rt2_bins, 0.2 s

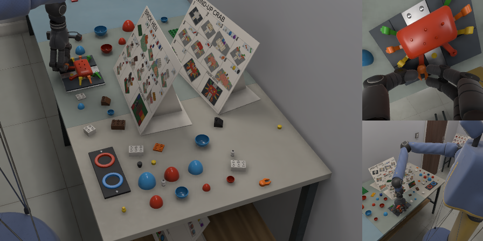R 549 115 826, -3 1 -100, -82 -58 2, 16, tips 0 -21 159, 15 16 160, -15 18 160. Base. Camera -354 -1361 1999, 55 51 -66, 68 -73 1

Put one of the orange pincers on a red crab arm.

0 128 128 128 128 128 128 229 128 126 129 128 130 128 128 131 130 128 128 128
